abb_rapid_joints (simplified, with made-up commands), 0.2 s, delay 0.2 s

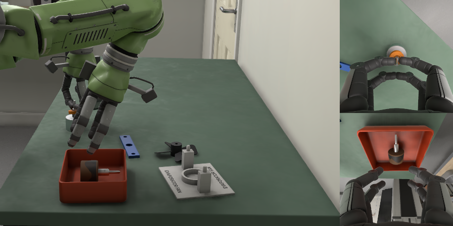R joints -42 41 45 10 128 154 -120, 417 178 951, -40 -7 -91, 17 -99 0, 55, tips 18 -36 146, 18 35 146, -18 35 146, -18 -35 147. L joints 48 -21 77 55 124 143 25, 346 493 893, 0 0 -100, -63 78 0, 5, tips 18 12 129, 18 -9 125, -18 -6 128, -18 6 128. Torso joints 708. Base. Camera 614 -730 1306, -4 95 -32, 100 5 3
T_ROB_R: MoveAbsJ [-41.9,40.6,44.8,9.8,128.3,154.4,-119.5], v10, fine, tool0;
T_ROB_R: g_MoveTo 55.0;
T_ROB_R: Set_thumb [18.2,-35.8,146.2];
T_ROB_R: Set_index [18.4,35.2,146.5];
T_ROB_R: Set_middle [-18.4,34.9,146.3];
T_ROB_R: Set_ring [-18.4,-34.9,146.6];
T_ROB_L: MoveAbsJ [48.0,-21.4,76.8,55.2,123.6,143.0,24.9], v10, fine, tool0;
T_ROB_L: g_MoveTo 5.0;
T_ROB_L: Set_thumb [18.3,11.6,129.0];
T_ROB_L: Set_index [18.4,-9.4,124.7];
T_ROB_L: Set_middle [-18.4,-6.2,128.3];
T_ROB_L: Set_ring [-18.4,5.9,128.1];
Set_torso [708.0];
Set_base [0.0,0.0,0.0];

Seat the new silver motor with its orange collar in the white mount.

T_ROB_R: MoveAbsJ [-41.9,40.2,45.5,9.7,128.2,154.6,-119.7], v20, fine, tool0;
T_ROB_R: g_MoveTo 54.6;
T_ROB_R: Set_thumb [18.2,-36.4,146.1];
T_ROB_R: Set_index [18.4,35.3,146.4];
T_ROB_R: Set_middle [-18.4,34.8,146.3];
T_ROB_R: Set_ring [-18.4,-35.0,146.6];
T_ROB_L: MoveAbsJ [48.0,-22.3,77.8,55.6,123.3,143.7,24.3], v20, fine, tool0;
T_ROB_L: g_MoveTo 8.2;
T_ROB_L: Set_thumb [18.3,14.4,129.1];
T_ROB_L: Set_index [18.4,-10.2,125.1];
T_ROB_L: Set_middle [-18.4,-7.7,128.3];
T_ROB_L: Set_ring [-18.4,7.4,128.2];
Set_base [0.1,0.1,0.0];
